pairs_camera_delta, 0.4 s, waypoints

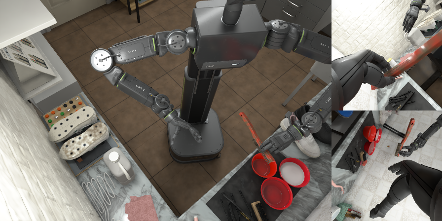R 87 139 1007, 9 99 -7, 99 -9 5, 81, tips 12 -18 99, 18 96 101, 4 98 101, -11 98 97, -24 95 80. L 417 158 985, -38 61 70, 81 -14 57, 14, tips 15 -26 105, 20 -51 105, 5 -53 105, -9 -36 47, -18 -35 43. Base. Camera 1271, 0 -49 -87

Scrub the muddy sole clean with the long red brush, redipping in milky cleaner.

R: position x=+1 y=+0 z=+0 thumb thumb_x=+1 thumb_y=+0 thumb_z=+0 index index_x=+0 index_y=+3 index_z=-2 ring ring_x=+0 ring_y=+0 ring_z=+1 little little_x=+0 little_y=+0 little_z=+0 | L: position x=+40 y=+23 z=+21 rotation rx=+6.2 ry=-10.6 rz=-10.4 grip=-14 thumb thumb_x=+2 thumb_y=-24 thumb_z=-9 index index_x=-2 index_y=+12 index_z=-4 middle middle_x=+0 middle_y=+11 middle_z=-5 ring ring_x=+1 ring_y=+1 ring_z=+0 little little_x=+1 little_y=+1 little_z=+1 | base forward=+0 left=+0 turn_left=+0.0
